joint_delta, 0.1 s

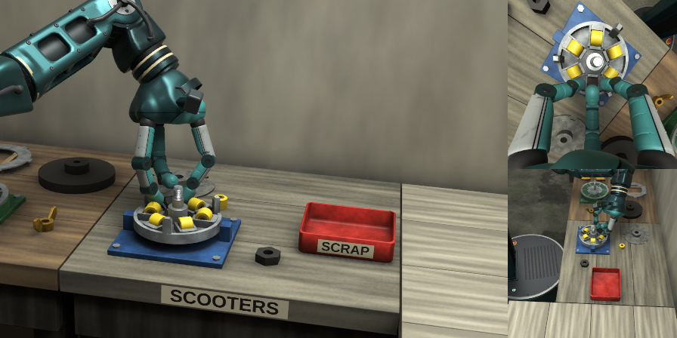R joints 39 39 68 -45 -93 -136, 391 -394 46, -30 -3 -95, 13 99 -7, 21, tips 0 -22 152, 19 11 153, 11 -7 130. Torso joints 643. Base. Camera -639 -407 489, 93 -9 -37, -8 -100 5

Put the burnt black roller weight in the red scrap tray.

R499500501500499500499t500503500i497498501m500500500 B500500500
